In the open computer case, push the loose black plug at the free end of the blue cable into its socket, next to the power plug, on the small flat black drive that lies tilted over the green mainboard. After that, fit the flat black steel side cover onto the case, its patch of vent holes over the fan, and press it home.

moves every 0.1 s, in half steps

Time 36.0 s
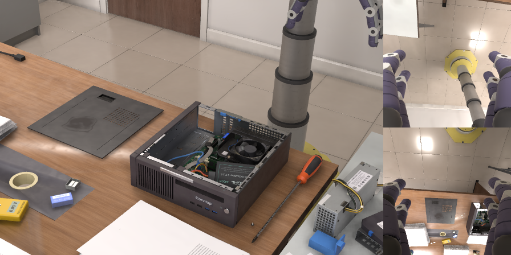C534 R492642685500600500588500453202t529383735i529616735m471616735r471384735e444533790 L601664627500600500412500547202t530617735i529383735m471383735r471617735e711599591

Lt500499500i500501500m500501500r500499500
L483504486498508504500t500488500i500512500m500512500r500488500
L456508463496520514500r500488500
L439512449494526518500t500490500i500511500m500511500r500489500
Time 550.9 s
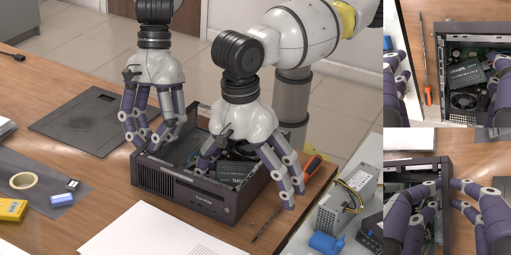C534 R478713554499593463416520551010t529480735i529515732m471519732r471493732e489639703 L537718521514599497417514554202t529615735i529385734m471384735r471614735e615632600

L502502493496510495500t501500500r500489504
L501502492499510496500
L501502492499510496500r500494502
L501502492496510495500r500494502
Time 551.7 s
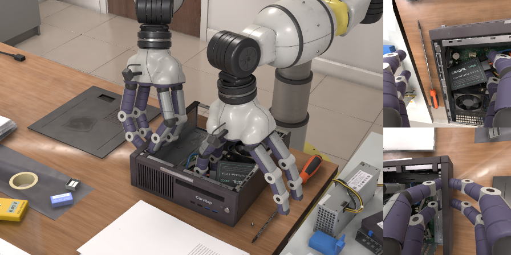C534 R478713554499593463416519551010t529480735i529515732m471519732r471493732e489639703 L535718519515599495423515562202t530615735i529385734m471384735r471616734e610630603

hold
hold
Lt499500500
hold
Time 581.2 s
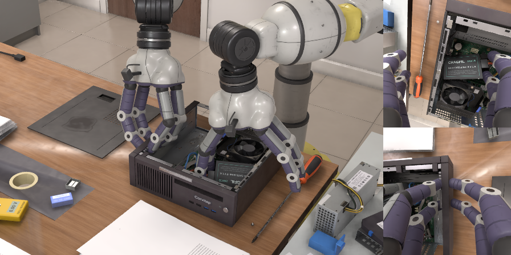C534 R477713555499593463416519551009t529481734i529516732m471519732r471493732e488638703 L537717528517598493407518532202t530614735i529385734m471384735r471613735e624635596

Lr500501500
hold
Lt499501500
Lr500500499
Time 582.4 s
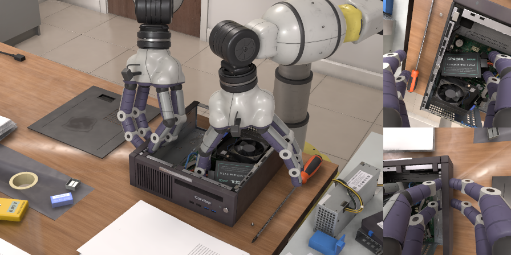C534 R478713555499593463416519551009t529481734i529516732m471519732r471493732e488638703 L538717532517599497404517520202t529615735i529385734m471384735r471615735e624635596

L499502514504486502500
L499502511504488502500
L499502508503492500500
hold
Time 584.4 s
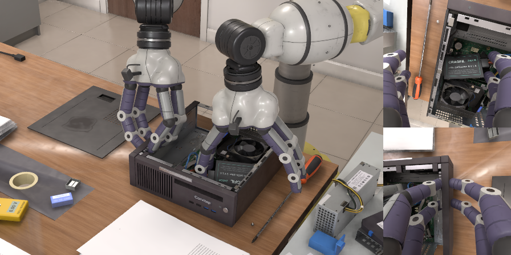C534 R478713555499593463416519551009t529481734i529516732m471519732r471493732e488638703 L538717528513599491407516533202t529615735i529385734m471384735r471617734e629635594

L501502492498512501500r500497501
Lr500496501
hold
hold
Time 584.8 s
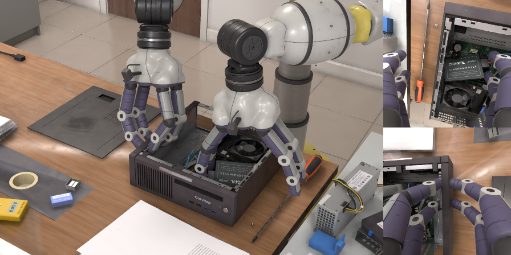C534 R478713555499593463416519551009t529481734i529516732m471519732r471493732e488638703 L538717527512599490408515537202t529615735i529385734m471384735r471616734e631635593

Lr500496502
L503500500499504498500
L501498502498504494500
L501496502496502493500
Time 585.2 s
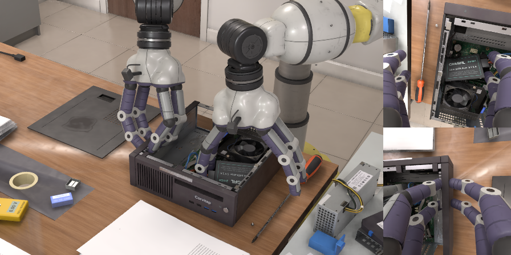C534 R478713555499593464416519551009t529481734i529516732m471519732r471493732e488638703 L538717527513599489409516537202t529615735i529385734m471384735r471617734e630635593

L498496504496502493500
L500498503498502494500
L501502502r500495501
Rt500532484i501464481m501464483r501533482 L503504500
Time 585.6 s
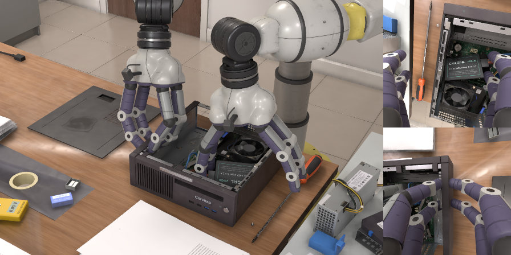C534 R478713555499593464416519551009t529481734i529516732m471519732r471493732e488638703 L537716527516598487409519537202t529615735i529385734m471384735r471616735e628634594

Ri501464481m501464483r501533482
Ri501464481m501464483r501533482
Ri501464481m501464483r501533482 Lr500495502
Ri501464481m501464483r501533482
Ri501464481m501464483r501533482
Ri501464481m501464483r501533482
Ri501464481m501464483r501533482 L503504500499502496500
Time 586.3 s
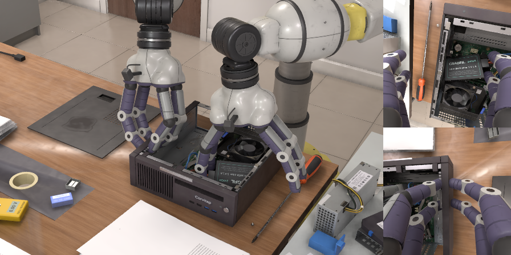C534 R478713555499593464416519551009t528481734i529516732m471519732r471493732e488638703 L538716527516598487409519537202t529615735i529385734m471384735r471616734e628635594

Ri501464481m501464483r501533482
R496504498i501464481m501464483r501533482 L504504502r500494502
Ri501464481m501464483r501533482 L506506501
Ri501464481m501464483r501533482 L504508499499504496500
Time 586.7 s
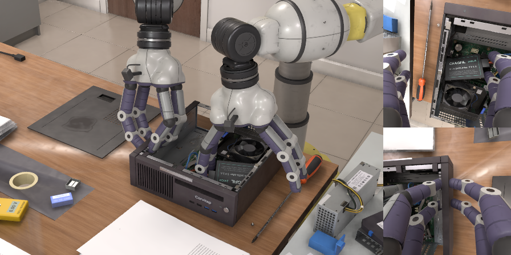C534 R478713555499593463416519551009t528481734i529516732m471519732r471493732e488639703 L538716527516598487409520536202t529615734i529385734m471384735r471617734e628635594

Ri501464481m501464483r501533482 Lr500493503
Ri501464481m501465483r501533482 L504506502499502496500
Ri501464481m501464483r501533482 Lr500492503
Ri501464481m501464483r501533482
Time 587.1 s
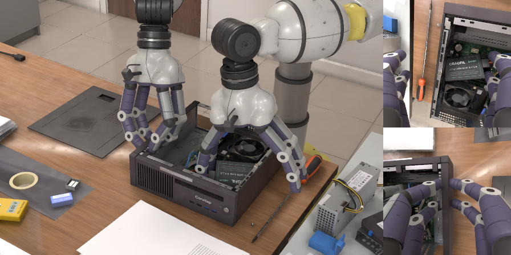C534 R478713555499593463416519551009t528481734i529516732m471519732r471493732e488639703 L538716527516598487409520537202t529616734i529385734m471384735r471617734e628635594

Ri501464481m501464483r501533482 Lr500491503
Ri501464481m501464483r501533482 L504504499
Ri501464481m501465483r501533482 L503502500498502491500
R493504498i501464481m501465483r501533482 L502502499497502490500r500491503
Ri501464481m501464483r501533482 L500500500497504490500
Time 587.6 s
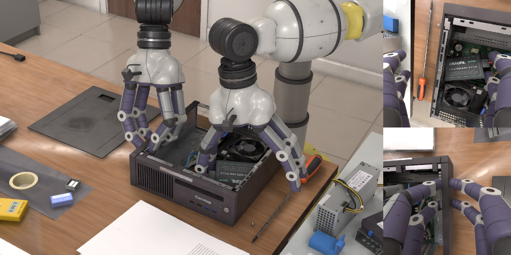C534 R478713555499593463416519551009t528481734i529515732m471519732r471493732e488638703 L538716527518597487410522537202t529616734i529385734m471384735r471615735e626634595

Ri501464481m501465483r501533482 L504502499497502490500
Ri501464481m501465483r501533482 L504502499497502490500
R493506498i501464481m501465483r501533482 L502502499494502490500
Ri501464481m501465482r501533481 L503502497494502490500
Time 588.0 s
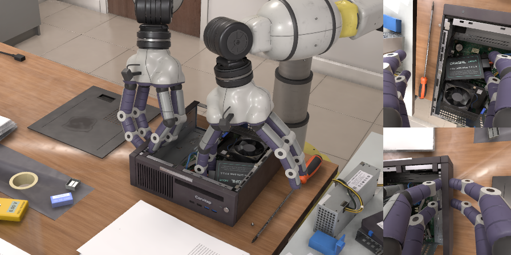C534 R478713555499593463416519551009t528481734i529515732m471519732r471493732e488638703 L538715527521597486410525536202t529616734i529385734m471384735r471616735e623633596

Ri501464481m501465483r501533482 L503502497495502488500
R493506498i501464481m501465483r501533482 L503504497495502488500t500498501
R492506499 L503504500495502488500r500491503
L503504500495502488500
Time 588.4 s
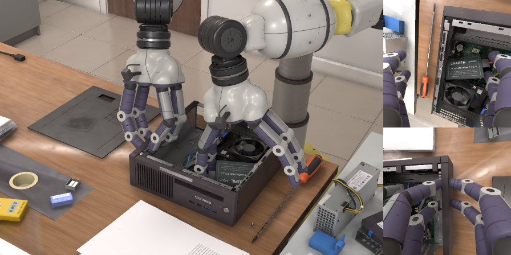C534 R478713555499593463416519551009t528480734i529515732m471519732r471493732e488638703 L537714527524596484411528537202t530616734i529385734m471384735r471615735e620632597

L503504500495502488500
L504506499
hold
hold
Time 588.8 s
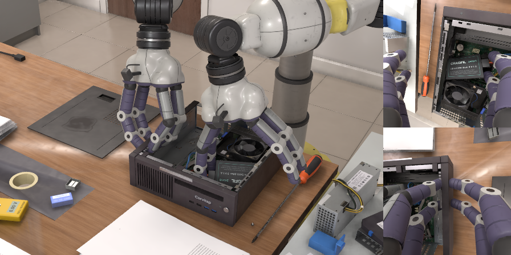C534 R477713555499593463416519551009t528480734i529515732m471519732r471493732e488639703 L537713527527595484412531536202t530616735i529385734m471384735r471615735e618631598

hold
hold
R492506499 L507510496t500497500
hold
L507510496495502491500
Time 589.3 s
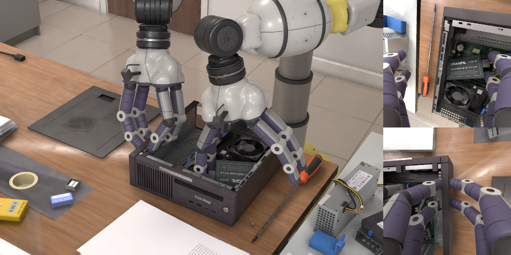C534 R477713555499593463416520551009t528480734i529515732m471519732r471493732e488639703 L537713527526595484412531536202t530615734i529385734m471384735r471615735e618631598

L507510496r500492502
R490508498 L507512496t500499501
L509512495r500491503
hold
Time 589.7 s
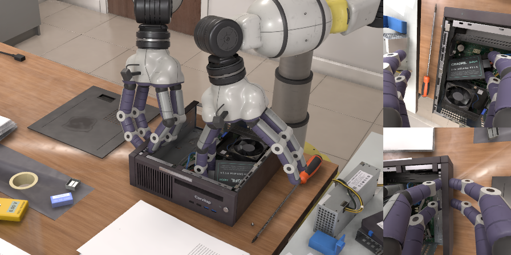C534 R477713555499593463416520551009t528480734i529515732m471519732r471493732e488638703 L537713527527595483412531536202t530615734i529385734m471384735r471617734e618631598

L507512496t500499501
Lr500489504
hold
R492508499
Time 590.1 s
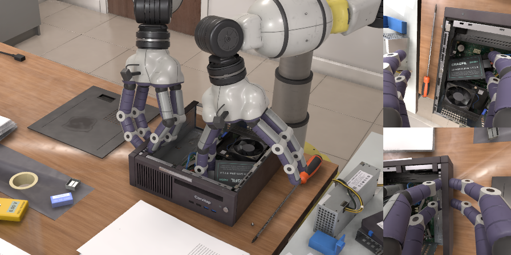C534 R477713555499593463416520551009t528480734i529515732m471519732r471493732e489638703 L537713527526595483412531537202t530615735i529385734m471384735r471617734e618631598

L507512496495500488500r500488504
hold
Lt499498500
R492508499 L507512496495502491500
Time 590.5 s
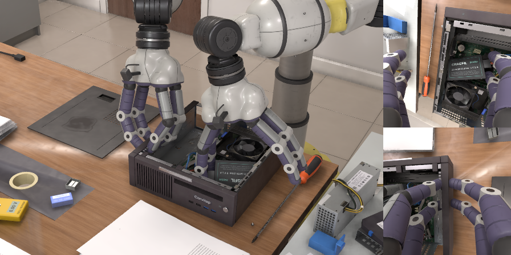C534 R477713555499593463416520551009t528480734i529515732m471519732r471493732e488638703 L537713527527595484412531536202t529616735i529385734m471384735r471617734e617631599

Lr500487504
L506510498r500487505
R493506498 L506510498496500493500
L504508499t500499501r500487505
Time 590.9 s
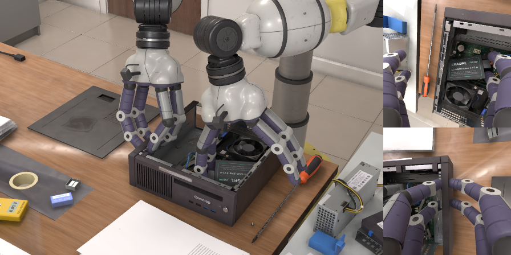C534 R477713555499593463416520551009t528480734i529515732m471519732r471493732e488638703 L537713527527595484412531536202t529615734i529385734m471384735r471615735e617631598

R496506498 L504506499498502494500
R496504498 L503504500498502494500
R499504498 L503504500499502496500r500490503
L503502500
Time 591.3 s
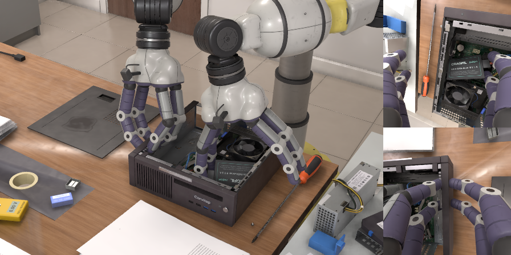C534 R477713555499593463416519551009t528481734i529516732m471519732r471493732e488638703 L537713527526595484412530536202t529615735i529385734m471384735r471612736e617631598

R500504497 L503502500500502497500t501499500r500492502
R500502497 L500500500t501500500r500493502
L500500500500502497500r500495501
R500502497 Lt500501499r500496501
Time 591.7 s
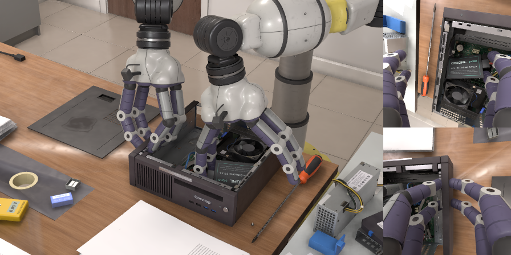C534 R477713555499593464416519551009t528481734i529516732m471519732r471493732e488638703 L537713527526595485412530536202t530615735i529385734m471384735r471610736e617631599

L503500500502502499500r500497500
Lr500498500
R500502497 Lr500499500
Lr500499501
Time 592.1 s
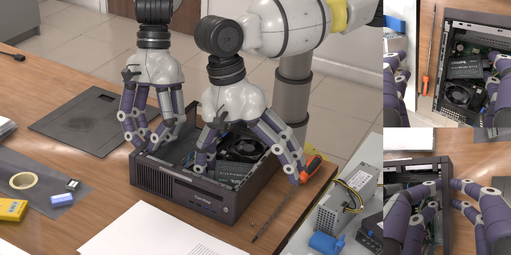C534 R477713555499593464416519551009t528481734i529516732m471519732r471493732e488639703 L537713527526595485412530536202t530615734i529385734m471384735r471612735e617631599

L501502502503500497500r500499501
L498502501506498498500r500499501
L498502501507498499500
L500502500504500499500
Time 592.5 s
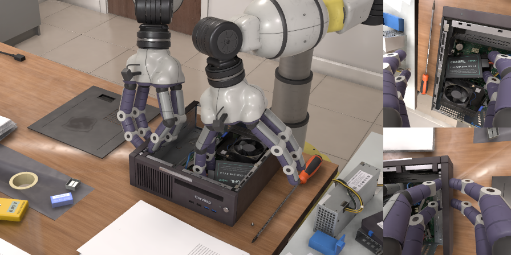C534 R477713555499593464416519551009t528481734i529516732m471519732r471493732e488638703 L537713527527596490411529536202t530615734i529385734m471384735r471614735e613631601

R500502497 L500502500504500499500r500499500
L498502501506498501500r500499500
L498502501506498501500
L500502500506498498500r500501500
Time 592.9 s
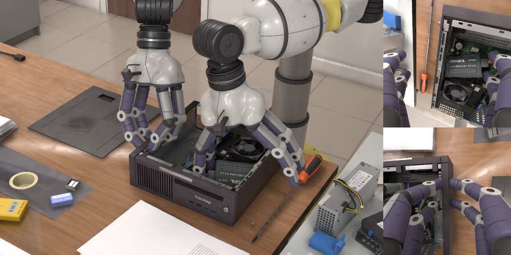C534 R478713555499593464416519551009t528481734i529516732m471519732r471493732e488639703 L537713528526596494410527536202t530615734i529385734m471384735r471614735e610630603

L497502500506498498500
L497500500504500499500
hold
L500502500r500500499
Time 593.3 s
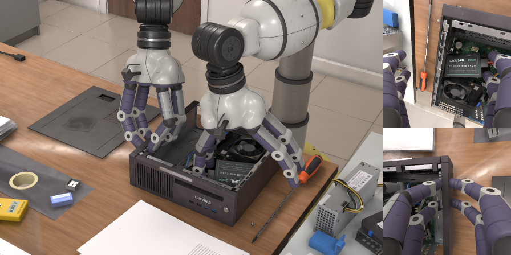C534 R478713555499593464416519551009t528481734i529516732m471519732r471493732e488639703 L537713528527596498410525536202t530615734i529385734m471384735r471615735e603629607

L498502501
hold
Lr500501500
hold
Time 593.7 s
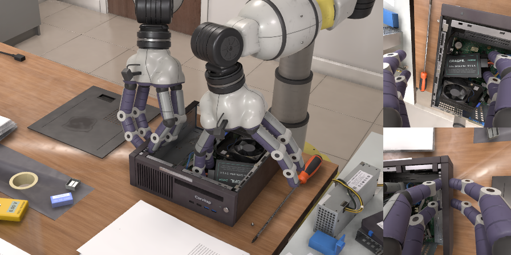C534 R478713555499593463416519551009t528481734i529516732m471519732r471493732e488639703 L536714528527596498410526536202t530615734i529385734m471384735r471615734e604629606

hold
L500502503t499501501
L498502504
L498502504
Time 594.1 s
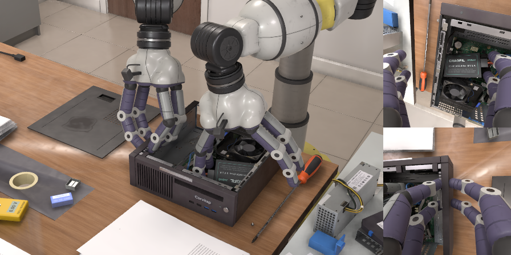C534 R478713555499593463416519551009t528481734i529516732m471519732r471493732e488639703 L536714528527596498410526536202t529615735i529385734m471384735r471616734e604629606

hold
L501504502
Lt500501499
hold
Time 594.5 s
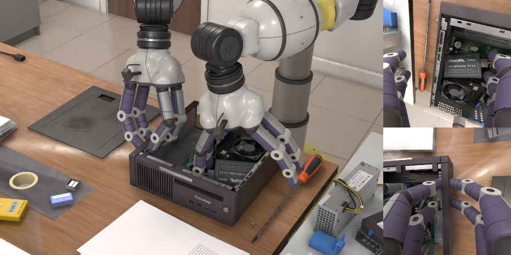C534 R478713555499593463416519551009t528481734i529516732m471519732r471493732e488639703 L536714528527596498410526535202t529615735i529385734m471384735r471616734e605629605

Lr500499501
hold
hold
Lt501500499r500499500
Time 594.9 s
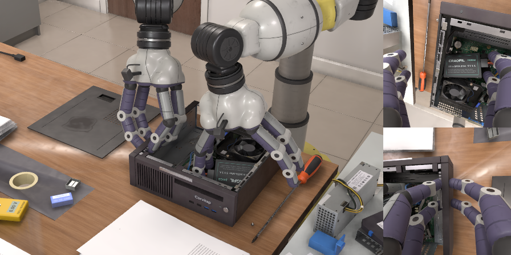C534 R478713555499593464416519551009t528481734i529516732m471519732r471493732e488639703 L536714528527596498410526535202t529616735i529385734m471384735r471615735e605629606

hold
L503502500
hold
R497502497 L503502500
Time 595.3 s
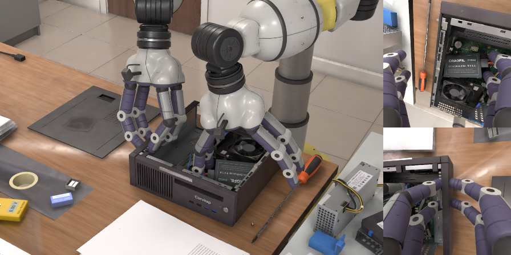C534 R478713555499593464416519551009t528481734i529516732m471519732r471493732e488639703 L537714528527596498410526535202t530616734i529385734m471384735r471615735e605630605

L503502500t500500501
hold
hold
hold
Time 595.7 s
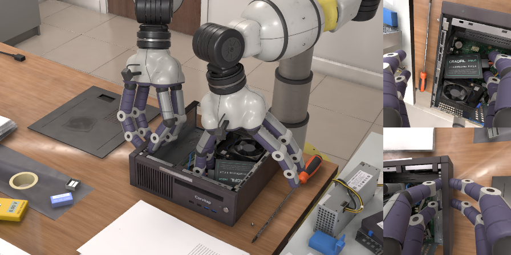C534 R477713555499593463416519551009t528481734i529516732m471519732r471493732e488638703 L537714528526596498410525535202t530616734i529385734m471384735r471615735e606630605

L500502500
hold
Lt499499501
L499502498
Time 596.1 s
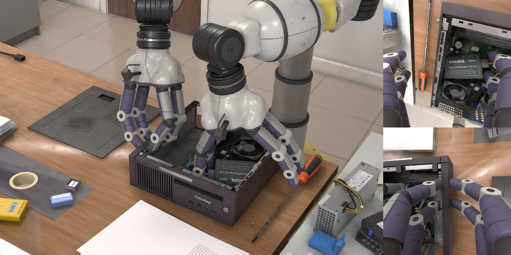C534 R477713555499593463416519551009t528481734i529516732m471519732r471493732e488638703 L537715528526596498410525535202t530616735i529385734m471384735r471615735e606630605

Lt499499500
Lt500499500
L502502499
hold
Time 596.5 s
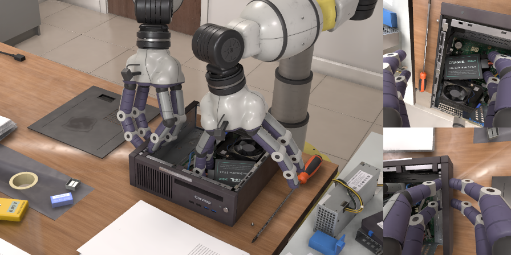C534 R477713555499593464416519551009t528481734i529516732m471519732r471493732e488638703 L537715528526596498410525536202t529615735i529385734m471384735r471615735e604630606

L500500497
hold
hold
L500502500t501500499r500500499
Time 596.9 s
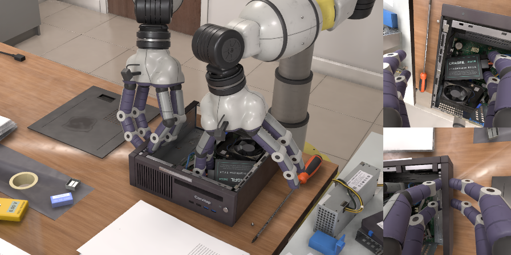C534 R477713555499593463416519551009t528481734i529516732m471519732r471493732e488638703 L537714528526596498410525536202t529615735i529385734m471384735r471615735e604629606

hold
hold
hold
Lt500500501
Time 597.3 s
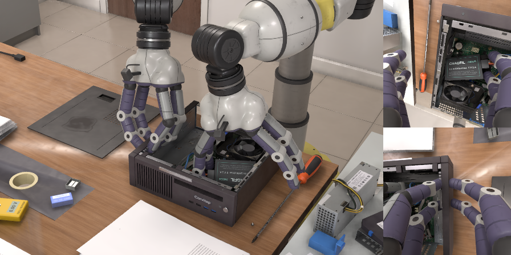C534 R477713555499593464416519551009t528481734i529516732m471519732r471493732e488638703 L537715527527596498410526536202t530615734i529385734m471384735r471615734e603629606

L500502500500500497500r500500501
hold
R499502498
L503502500t499500500
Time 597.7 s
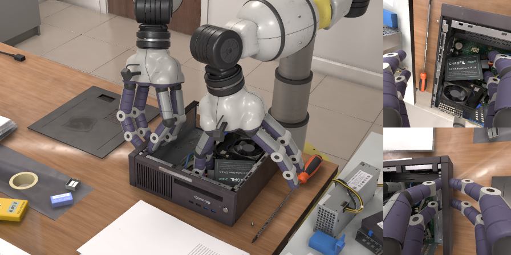C534 R477713555499593463416519551009t528481734i529516732m471519732r471493732e488638703 L536715528527596498410526536202t530615735i529385734m471384735r471616734e601629608

L503502500499500498500
R497502497
Lt500499500
R496504498 L501504502
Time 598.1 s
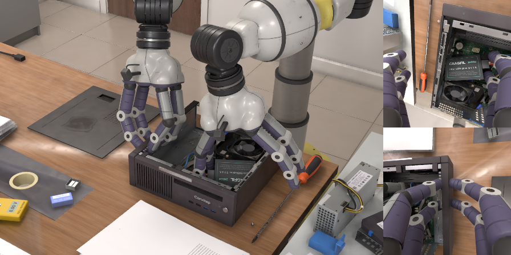C534 R477713555499593464416519551009t528481734i529516732m471519732r471493732e488638703 L537715527527596498410526535202t529616734i529385734m471384735r471616734e602629607

hold
L503502500499500496500
Lt500498501
Lr500499500
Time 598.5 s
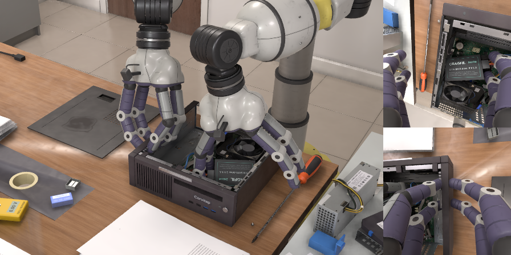C534 R477713555499593463416519551009t528481734i529515732m471519732r471493732e488638703 L537715528528596498410527535202t529616734i529385734m471384735r471616734e602629608

L503504500
hold
L501504502r500499501
hold
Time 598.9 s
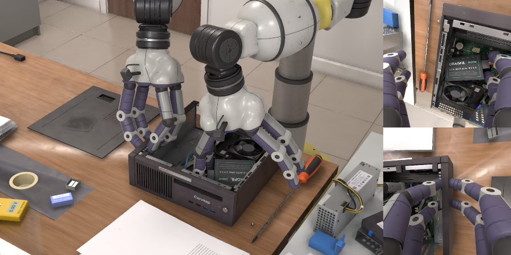C534 R477713555499593463416519551009t528481734i529516732m471519732r471493732e488639703 L537715528528596497410527535202t529616734i529385734m471384735r471616734e602629608

Lr500498501
L503502500500502497500t500497501
hold
hold
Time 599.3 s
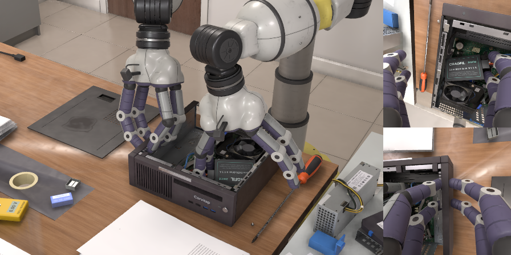C534 R477713555499593463416519551009t528481734i529516732m471519732r471493732e488639703 L537715528528596498410527536202t529615735i529385734m471384735r471615735e602629607

R499502498 L500502500r500499500
L500502500500500500500
hold
R500502497 L503500500t500499500
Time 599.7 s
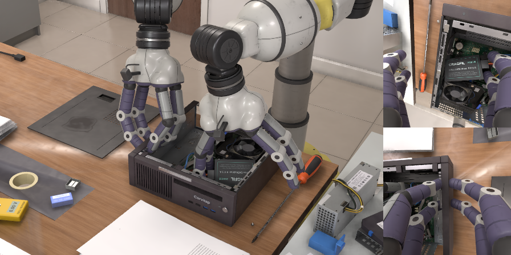C534 R477713555499593463416519551009t528481734i529516732m471519732r471493732e488639703 L537715527527596498410526535202t529614735i529385734m471384735r471615735e603629607

hold
L498498501t500499500
hold
Lt501500500
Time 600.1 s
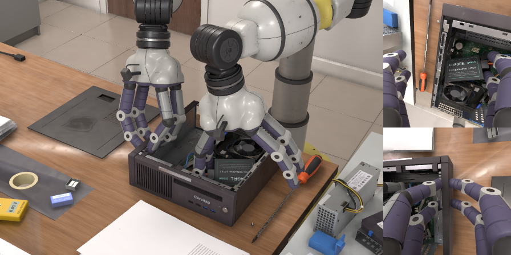C534 R477713555499593464416519551009t528481734i529516732m471519732r471493732e488639703 L536715528527596498410526535202t529614735i529385734m471384735r471615735e602629607

L500500500
L500498500t500501500r500501500
hold
hold
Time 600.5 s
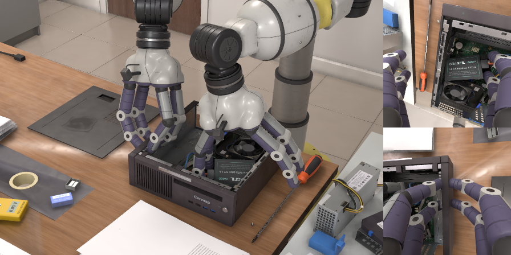C534 R477713555499593463416519551009t528481734i529516732m471519732r471493732e488639703 L536714528527596498410526535202t530615735i529385734m471384735r471616735e602629608

L500500500r500499500
hold
L500500503
hold
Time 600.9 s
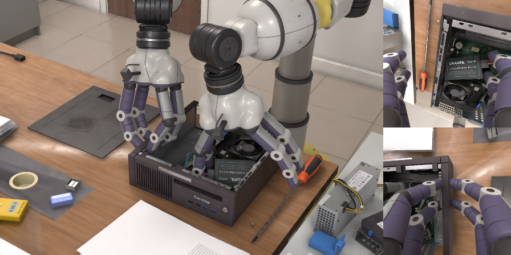C534 R477713555499593463416519551009t528481734i529516732m471519732r471493732e488639703 L536714528527596498410527535202t530615735i529385734m471384735r471615735e602629607

hold
R500502497 L501500502
hold
hold
